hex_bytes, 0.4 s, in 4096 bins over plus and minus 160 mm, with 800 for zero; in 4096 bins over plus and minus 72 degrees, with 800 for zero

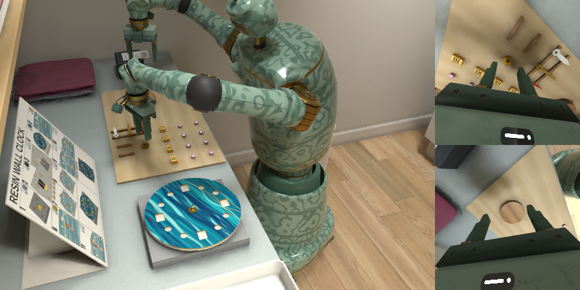R -277 657 1415, -1 100 0, 100 1 -10, 80. L -234 755 1065, 2 100 -1, -65 2 76, 44. Base. Camera 820, 0 60 80, 100 -1 0

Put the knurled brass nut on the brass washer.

80080080080080080045D7F48058DC7FE8077FC9A2800800800
